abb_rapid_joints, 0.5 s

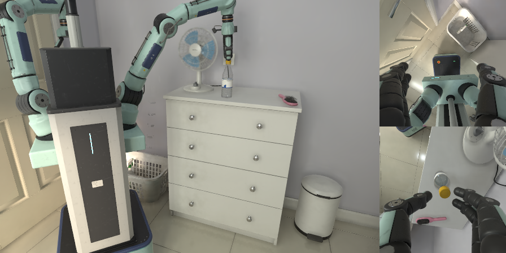R joints -11 -15 -93 53 -56 121 -103, -42 -779 1194, 5 -12 -99, 86 -49 10, 48, tips 0 -36 176, 15 35 178, -15 34 178. L joints -46 16 -8 82 -52 116 90, 444 47 1174, 0 0 -100, 0 -100 0, 152, tips 0 92 177, 15 -91 178, -15 -91 178. Torso joints 392. Camera -1268 -13 1298, 86 -37 -35, -39 -92 0
T_ROB_R: MoveAbsJ [-11.4,-14.6,-93.0,53.1,-55.5,120.9,-102.8], vmax, fine, tool0;
T_ROB_R: g_MoveTo 48.1;
T_ROB_R: Set_thumb [0.0,-36.1,176.5];
T_ROB_R: Set_index [15.2,34.6,177.8];
T_ROB_R: Set_middle [-15.2,34.4,178.3];
T_ROB_L: MoveAbsJ [-46.3,15.8,-8.3,82.3,-52.1,116.0,89.8], vmax, fine, tool0;
T_ROB_L: g_MoveTo 152.3;
T_ROB_L: Set_thumb [0.0,92.0,176.6];
T_ROB_L: Set_index [15.2,-90.6,178.0];
T_ROB_L: Set_middle [-15.2,-90.6,178.0];
Set_torso [392.0];

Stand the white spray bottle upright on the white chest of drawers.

T_ROB_R: MoveAbsJ [12.5,-12.6,-75.6,58.4,-49.9,120.0,-106.7], vmax, fine, tool0;
T_ROB_R: Set_thumb [0.0,-36.4,176.5];
T_ROB_R: Set_index [15.2,34.4,177.8];
T_ROB_R: Set_middle [-15.2,33.8,178.6];
T_ROB_L: MoveAbsJ [-46.2,15.8,-8.3,82.4,-52.1,115.9,89.8], vmax, fine, tool0;
